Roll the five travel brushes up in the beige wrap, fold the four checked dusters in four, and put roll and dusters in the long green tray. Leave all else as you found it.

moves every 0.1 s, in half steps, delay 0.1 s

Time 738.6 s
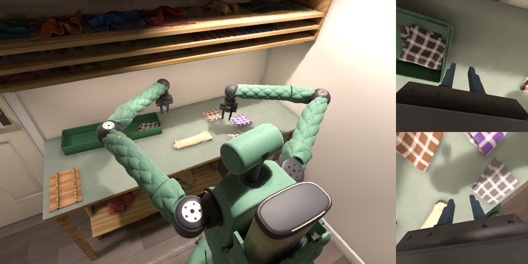C543 R562731533497600499596503473036e684668506 L456737551500600500592500540030e405679432

R576496525501520496500 L560496522501498498503
R533496510 L526498507
hold
hold
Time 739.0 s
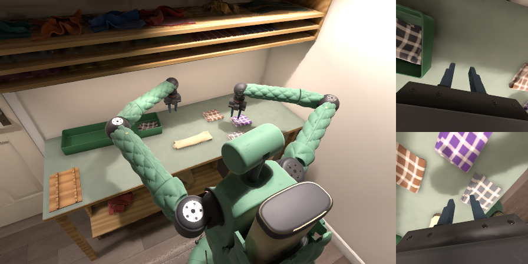C543 R575731538499600500593501462036e695673499 L467737555500600500591500541033e412679439

hold
L503496500
hold
hold
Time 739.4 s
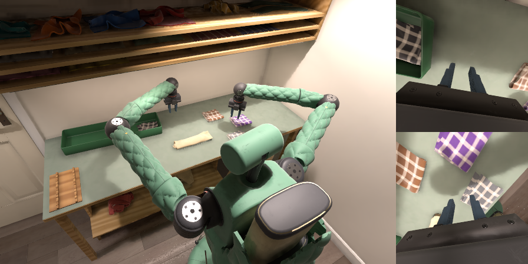C543 R575731538499600500593500462036e695672499 L467737555500600500591499541033e412679440

hold
hold
hold
R497496497
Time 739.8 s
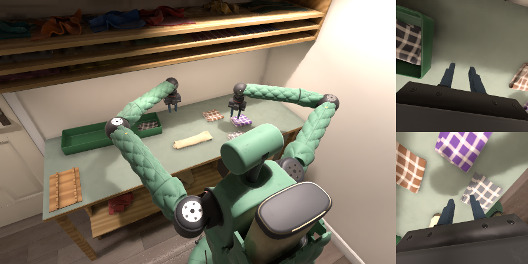C543 R575731538500600500593500462036e695672499 L467737555501600500591499541033e412679440

R495496496 L498496496
hold
hold
hold
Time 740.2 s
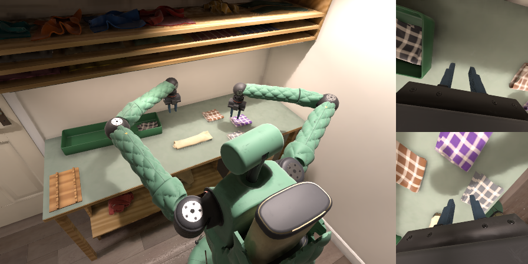C543 R574731538500600500593500462036e695672499 L467737555500600500591499541033e412679440

R544496514501510498500 L535502511501500498500
R587496530501520498500 L570508523e551514549
R608500537500524500500 L589512529501500498500e561514555
R605500534500524500503 L583514529501498498500e561518552
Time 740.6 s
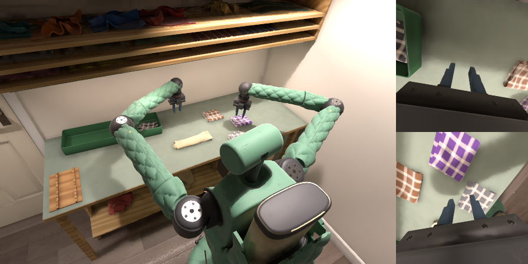C543 R587731542500600500589500454036e702676494 L477738559501600501591498541033e416679444

R600498533500522500500 L579522528501498496500e562528553
R599496532501522498500 L577522527e562526548
R600498533501524498500 L579524528e567526547
R600498533500524500500 L579522528503498497503e569526549
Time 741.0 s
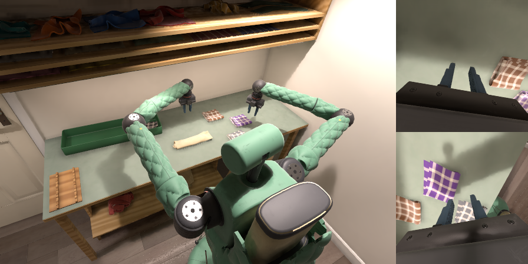C543 R609732550500600500579500439039e715685483 L495743565503600501591496542033e428682453

R600500533498524499500 L580524526e570530547
R596498532500524497500 L577524527503498497500e573530547
R586498529501524498500 L571522524e570528539
R580496526501526498500 L566520522503500497500e568530537
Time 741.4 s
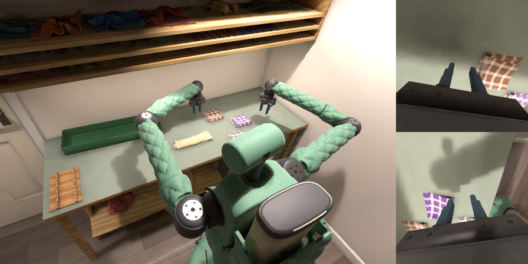C543 R632732558500600500566500425039e723692473 L513749572505600502590494543036e441686461

R571496521501526498500 L558516518503500497500e564528533
R557498517501522498500 L545512515503498497500e553520524
R533498510500514500500 L528506508e538518517
hold
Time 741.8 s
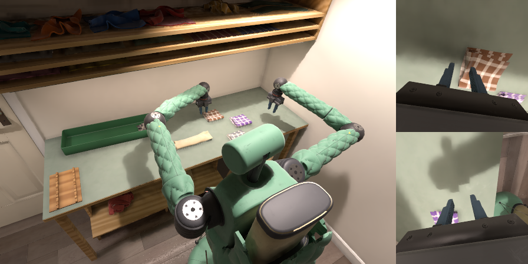C543 R646733563500600500552500415039e727698467 L525753576507600503590492544036e451689467

R500494497
hold
hold
hold
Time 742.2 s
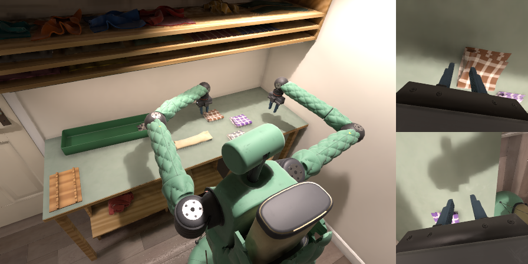C543 R647732563500600500551500414039e727698467 L525753576507600503590492544036e452690467

L508506497500500500496
L516514493501500498494
L514518493
L507518495
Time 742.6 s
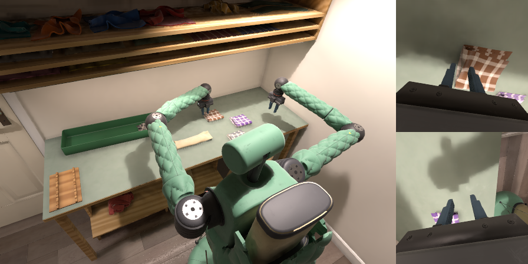C543 R647733563500600500551500414039e727698467 L527756575508600504590491544030e453691467

L504520495
L503520497
L500516497
L500512497
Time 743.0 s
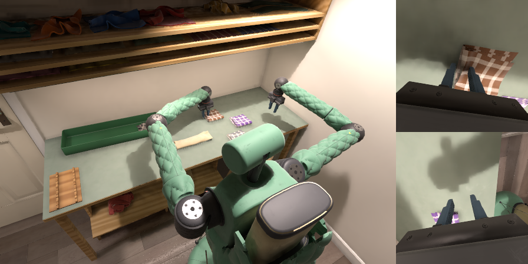C543 R647733563500600500551500414039e727698467 L528761575508600504590491544030e453694468

L498506496
hold
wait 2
L501500498500500500494
L501500498500500500491
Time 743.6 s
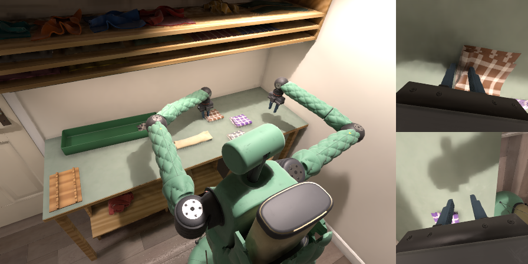C543 R647733563500600500551500414039e727698467 L528762575508600504590491544030e453695468

L503500500
L503500500501500498496
L503500500
L503500500500500500495
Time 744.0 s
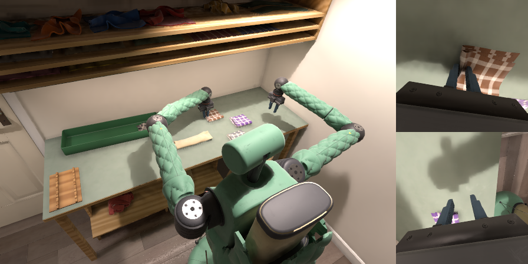C543 R647733563500600500551500414039e727698467 L529762575508600504590491544018e453695468

L504500498
L506500500500500500496e523508510
L506500500e523508510
L504500498501500498497e518510507
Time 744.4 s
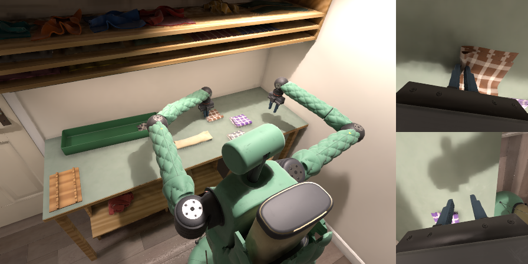C543 R647733563500600500551500414039e727697467 L529762576508600504589491544010e454695468

L504500498
L504502501
L504502501
L506502500
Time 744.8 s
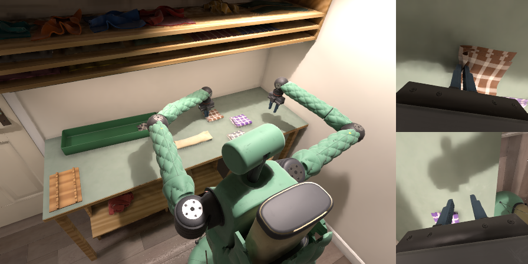C543 R647732563500600500551500414039e727698467 L530762576509599505589490544006e454695468

L504502498
hold
hold
L501502496501502498505
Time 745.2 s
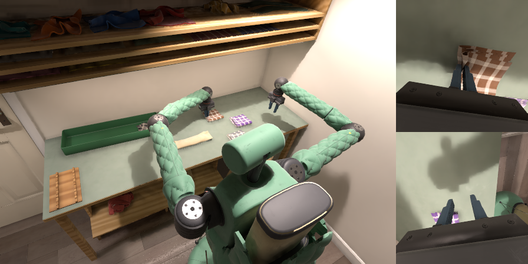C543 R647733563500600500551500414039e727698467 L530762576509599505589490544006e455695468

L500500497501502496500
L498498496501500496500
L498496496503500497506
L497492495
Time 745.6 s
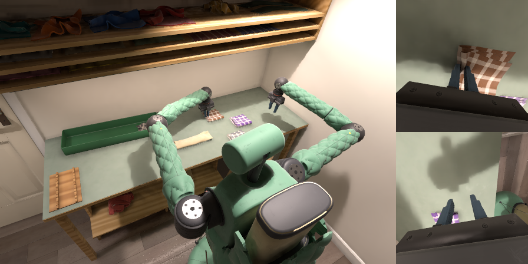C543 R647733563500600500551500414039e727698467 L530762576511599505589488543016e453696468

L494490495500500497503
L491484492
L489480491501500498500
L488476492
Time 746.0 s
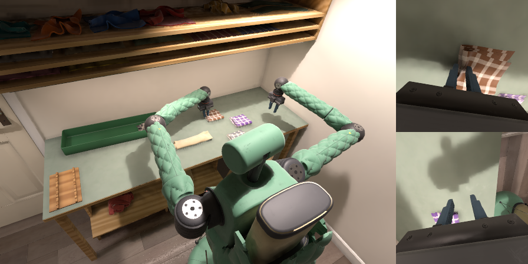C543 R647733563500600500551500414039e727698467 L529760575513599506589486543019e451695467

L488472492500498500504
L492472493499492502500
L498474496497484503500e522488508
L507474495496474505500e531480510
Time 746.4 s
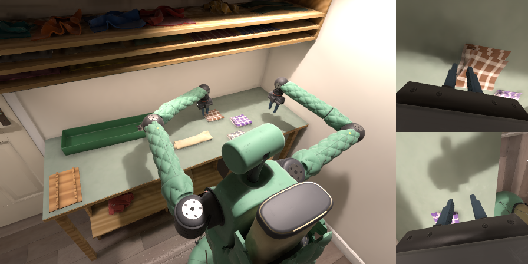C543 R647732563500600500551500414039e727698467 L527755574512599506587487547023e449693466

L511476493496470505504
L516476493495470506500
L521476491495468506500
L523478491496468505500
